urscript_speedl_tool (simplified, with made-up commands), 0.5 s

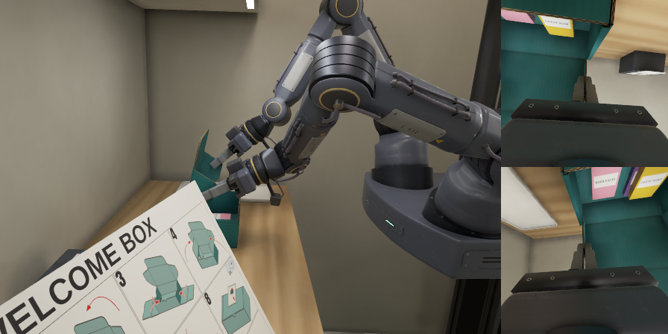R -89 265 1019, -74 67 5, -7 0 -100, 2. L -96 294 828, -89 46 -2, 3 1 -100, 2. Base. Camera 1222, 1 26 97, 100 -4 0

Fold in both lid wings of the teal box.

right: speedl(in_tool([0.064, -0.001, -0.004, -0.03, -0.65, 0.03]), a=5)
right: rq_move(248)
left: speedl(in_tool([0.048, 0.001, -0.009, 0.03, -0.66, -0.03]), a=5)
left: rq_move(254)
set_base([0.000, 0.000, 0.000])
